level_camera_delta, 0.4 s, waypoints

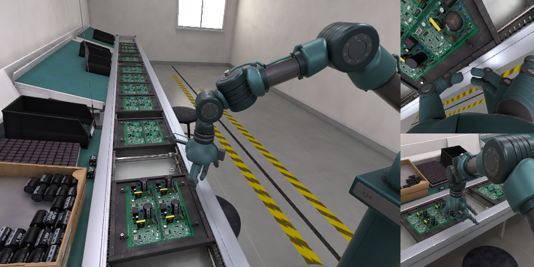R 30 468 598, -5 100 -1, 33 3 94, 13, tips 0 -17 128, 35 103 129, 12 14 131, -12 14 130, -35 103 129. Camera 562, 4 45 89, 100 -9 0

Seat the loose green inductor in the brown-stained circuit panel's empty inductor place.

R502491500503433507501t500500500i500500500m500500500r500500500l500499500
